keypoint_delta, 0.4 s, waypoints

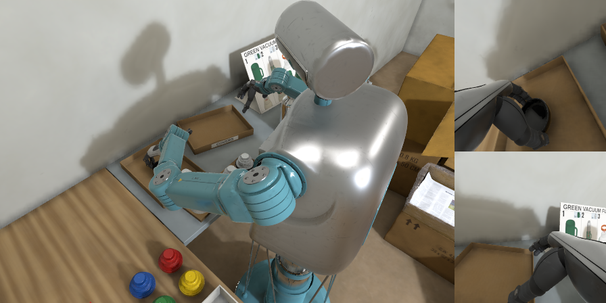R 56 782 1095, -50 86 -7, -14 0 99, 89, tips 15 -5 124, 21 99 125, 4 99 125. L -265 907 850, 4 100 2, 94 -4 -33, 69, tips 15 -5 124, 21 -89 126, 4 -89 125. Base. Camera 1796, -1 70 72, 100 1 0

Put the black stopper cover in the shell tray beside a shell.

R500500500500499495499499504t500500500i500500500m500500500 L500515501486500503514499493t500483499i499509500m500507499 B500500500
